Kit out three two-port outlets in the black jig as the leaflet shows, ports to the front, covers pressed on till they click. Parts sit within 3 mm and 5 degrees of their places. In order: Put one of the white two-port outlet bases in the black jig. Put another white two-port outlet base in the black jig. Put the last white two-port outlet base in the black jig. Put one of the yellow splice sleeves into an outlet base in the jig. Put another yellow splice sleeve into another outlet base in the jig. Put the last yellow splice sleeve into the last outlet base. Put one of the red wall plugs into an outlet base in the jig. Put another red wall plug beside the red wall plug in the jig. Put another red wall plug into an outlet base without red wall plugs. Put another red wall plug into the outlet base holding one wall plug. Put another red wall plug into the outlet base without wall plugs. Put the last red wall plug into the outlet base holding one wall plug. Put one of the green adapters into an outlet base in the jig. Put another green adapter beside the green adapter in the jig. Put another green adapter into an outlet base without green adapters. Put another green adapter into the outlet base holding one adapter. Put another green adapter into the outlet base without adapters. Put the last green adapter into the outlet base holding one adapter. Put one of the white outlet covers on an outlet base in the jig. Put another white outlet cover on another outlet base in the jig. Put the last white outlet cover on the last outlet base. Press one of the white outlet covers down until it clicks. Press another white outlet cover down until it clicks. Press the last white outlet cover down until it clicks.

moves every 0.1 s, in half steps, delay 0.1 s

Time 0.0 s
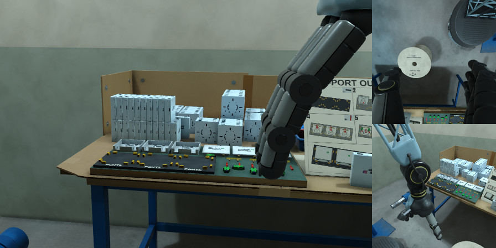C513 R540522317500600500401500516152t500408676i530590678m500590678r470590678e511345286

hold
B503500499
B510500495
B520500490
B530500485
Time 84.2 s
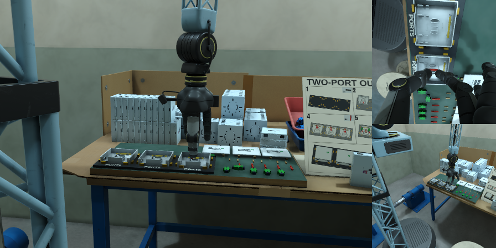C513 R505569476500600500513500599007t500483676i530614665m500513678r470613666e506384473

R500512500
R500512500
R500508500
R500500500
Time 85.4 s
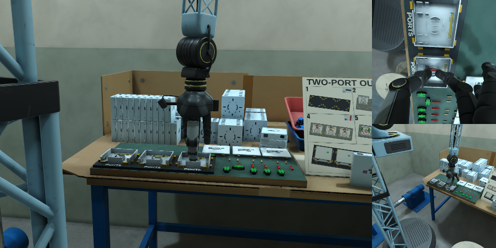C513 R505571476500600500513500599007t500483676i530614665m500513678r470613666e507386473

R503500500
R501506499
R501506499
hold
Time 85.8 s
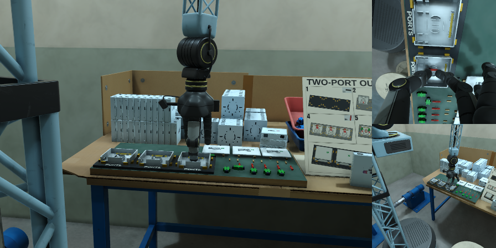C513 R506572476500600500513500599007t500483676i530614665m500513678r470613666e507387473

R500500500
hold
Ri500499501
Rt500502499i500501500m500497499r500502499
Rt500499500i500506496m500501500r500506496
Rt500496500i500509492m500505500r500510492
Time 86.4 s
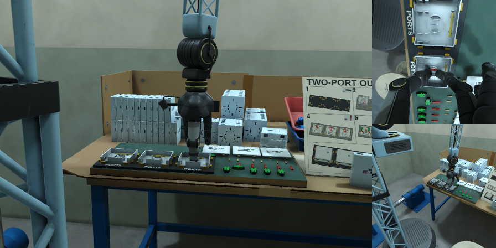C513 R506572476500600500513500599007t500483676i530615665m500513678r470614665e507387473

Rm500506500r500510492
hold
Rt500497500i500505496
hold
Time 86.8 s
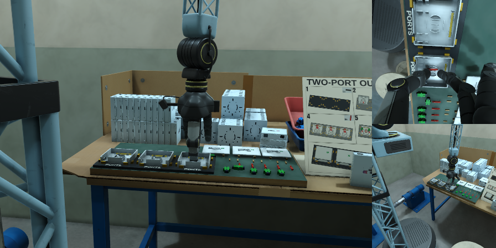C513 R506572476500600500513500599015t500480676i530618662m500518678r470625657e507387473

hold
R500496500i500505496
R500492500i500503497
R500482500
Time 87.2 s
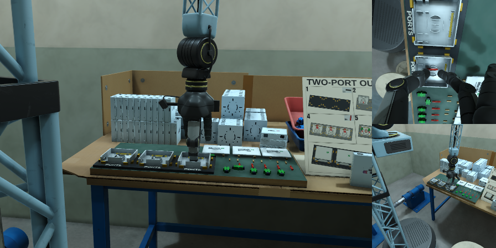C513 R506571476500600500513500599017t500478676i530623658m500519678r470625656e507387473

R500474500i500501499
R510472501
R523480499
R548488499
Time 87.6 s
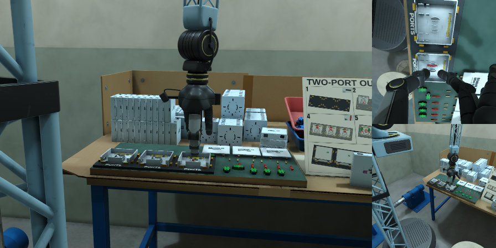C513 R507566476500600500513500599017t500478676i530625657m500519678r470625656e507382472

R572494499500502500500
R592498499
R600500498
R603502498
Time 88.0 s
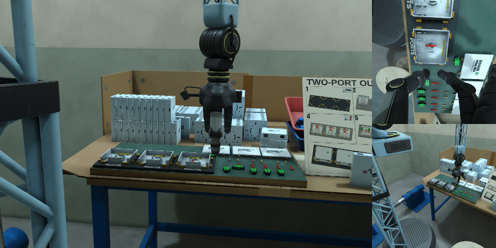C513 R524565475500600500514500599017t500478676i530625657m500519678r470625656e514381466

R603504498500502500500
R589510499
R569518499
R542520499
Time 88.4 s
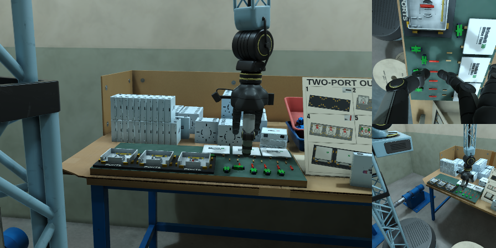C513 R544567475499600500515500599017t500478676i530625657m500519678r470625656e524384459

R521516501
hold
R500504500
hold
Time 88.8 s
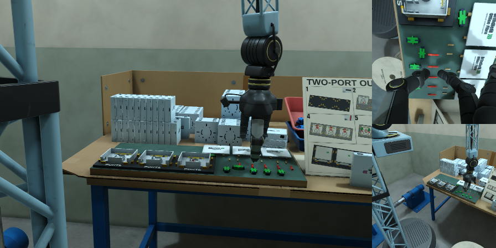C513 R548570475500600500515500599017t500478676i530625657m500519678r470625656e528388457

hold
hold
R499502499
R500506500500498500500
R501510499
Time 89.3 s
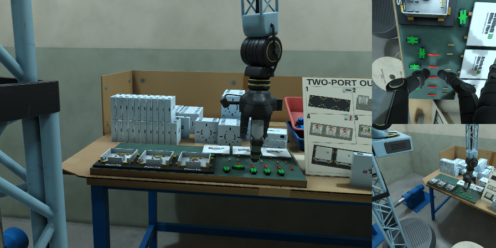C513 R548570475500600500514500599017t500478676i530625657m500519678r470625656e528388457

R501512499500498500500
R500512500
R500510500
R500510500
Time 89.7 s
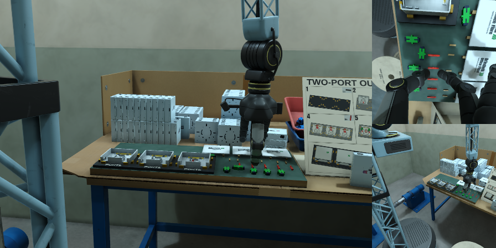C513 R548573475500600500513500599017t500478676i530625657m500519678r470625656e528391458

R499508499
hold
R500502500
hold
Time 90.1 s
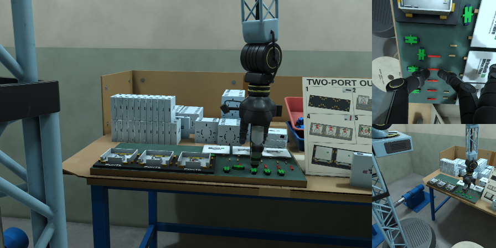C513 R548574475500600500513500599017t500478676i530625657m500519678r470625656e528392458

R500500500m500499500
Rt500503500m500496500
Rt500504500m500495500
Rt500504500m500495500
Rt500504500m500495500
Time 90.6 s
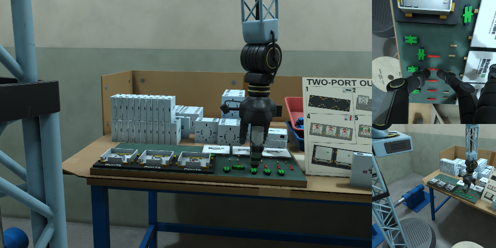C513 R548574475500600500513500599013t500480676i530625657m500516678r470625656e528392458

Rt500504500m500495500
Rt500504500m500494500
Rt500501500i500499501m500497499r500499501
Rt500502499i500495504m500495497r500495504
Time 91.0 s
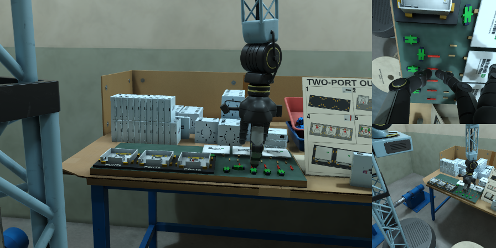C513 R548574475500600500513500599006t500483676i530625657m500513679r470625656e528392458

R500498500i500494505r500493506
R500492500i500493506r500493506
R500484500i500493505r500494505
R497476500i500494504r500494504
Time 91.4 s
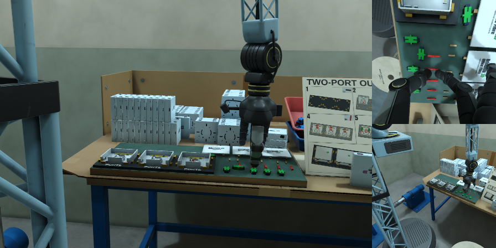C513 R548574475500600500513500599007t500482676i530620661m500512678r470619661e528392458

R487470499
R472468501
R450472500
R428478501
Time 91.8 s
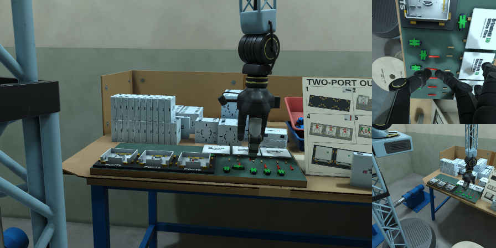C513 R545568475500600500513500599007t500482676i530613665m500512678r470613665e526386458

R412486500
R405494501
R405498501
R407500500
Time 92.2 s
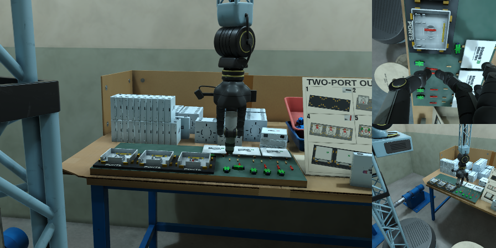C513 R528564475500600500513500599007t500482676i530613665m500512678r470613665e518380464

R421504500
R439510500
R462512500
R482510499
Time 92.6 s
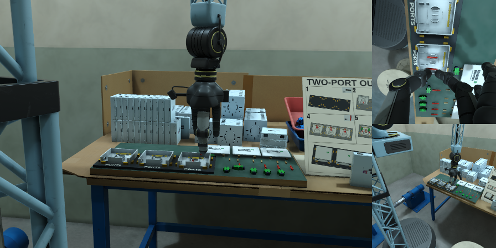C513 R511565475500600500513500599007t500482676i530613665m500512678r470613665e509380470

R494508500
hold
R500500500
hold
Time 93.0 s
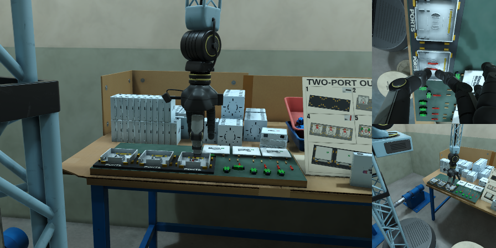C513 R508567475500600500513500599007t500482676i530613665m500512678r470613665e508382471

hold
R501502501
R502506504
R500510503
R499512501
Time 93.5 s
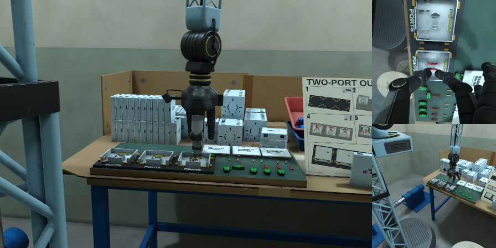C513 R508568476500600500513500599007t500482676i530613665m500512678r470613665e508383471

R500512500
R500512500
R500512500
R500510500
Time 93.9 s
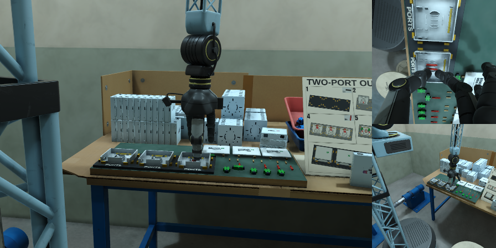C513 R508570476500600500513500599007t500482676i530613665m500512678r470613665e508385472

hold
hold
R500500500
hold
Ri500500501m500496499r500500501
